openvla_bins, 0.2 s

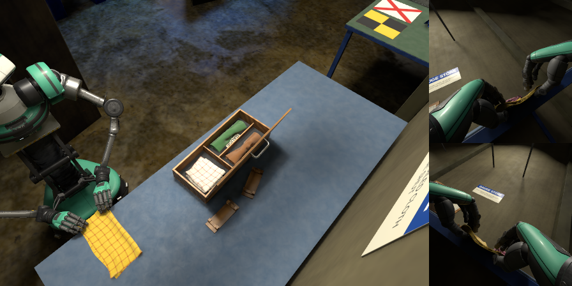R -584 366 1237, 86 48 17, 39 -42 -82, 12, tips 15 30 125, 21 56 126, 4 59 126, -13 63 121, -28 64 109. L -517 311 1276, 29 95 -16, -15 21 97, 12, tips 15 -31 125, 21 -60 125, 4 -56 126, -12 -61 122, -27 -64 109. Base. Camera 2069, 2 -57 -82

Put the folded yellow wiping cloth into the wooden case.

126 128 130 128 128 128 5 128 131 128 128 125 127 128 125 128 128 126 128 128 125 128 127 128 130 128 128 128 7 128 126 128 128 130 128 128 131 128 128 130 128 128 131 128 128 128 128
